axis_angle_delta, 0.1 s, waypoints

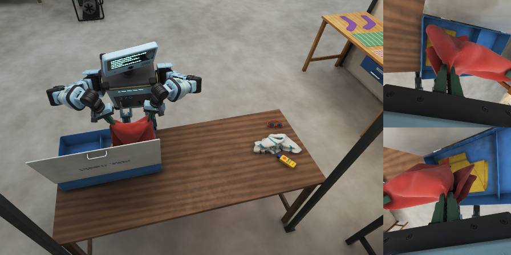R 515 -104 418, 1 34 -94, -1 -94 -34, 3. L 517 103 414, 0 -34 -94, 0 -94 34, 4. Base. Camera 1535 126 1488, -64 14 -75, 18 98 3

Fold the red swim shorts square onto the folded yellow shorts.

right position: 0.0 0.1 0.0; rotation: -0.07 -0.06 1.00 0.5; gripper: 0.1
left position: 0.1 0.1 0.0; rotation: -0.07 0.04 1.00 0.5; gripper: 0.2
base: 0.6 -3.9 2.6
